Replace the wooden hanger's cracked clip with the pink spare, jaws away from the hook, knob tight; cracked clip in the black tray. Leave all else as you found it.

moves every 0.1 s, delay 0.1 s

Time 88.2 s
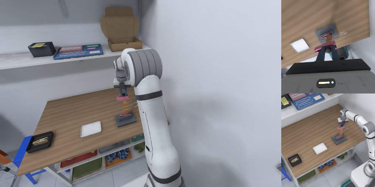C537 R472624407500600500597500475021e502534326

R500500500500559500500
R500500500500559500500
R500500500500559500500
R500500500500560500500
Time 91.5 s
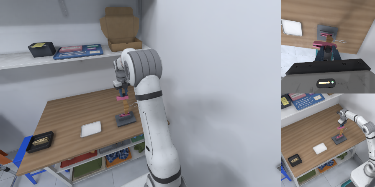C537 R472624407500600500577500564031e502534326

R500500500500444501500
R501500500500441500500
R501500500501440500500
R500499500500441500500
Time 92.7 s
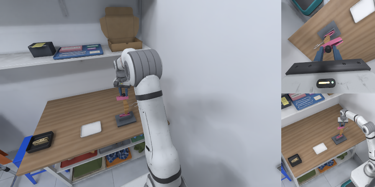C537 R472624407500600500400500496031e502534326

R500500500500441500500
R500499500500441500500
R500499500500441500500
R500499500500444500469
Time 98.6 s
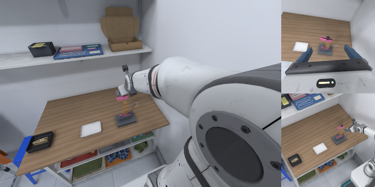C537 R481595382474569568586485548110e526518263

done
